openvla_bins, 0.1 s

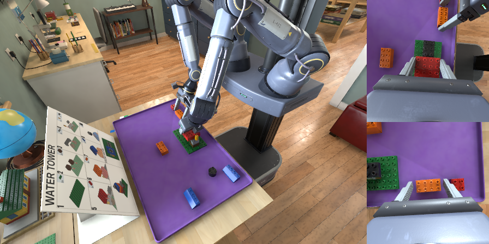R -18 -50 928, -33 82 46, -50 -57 65, 80. L 23 30 775, -18 34 92, 87 -38 31, 62. Base. Camera 625, -7 -73 -69

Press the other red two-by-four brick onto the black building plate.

128 129 129 128 128 128 120 128 128 128 128 128 128 177 128 128 128
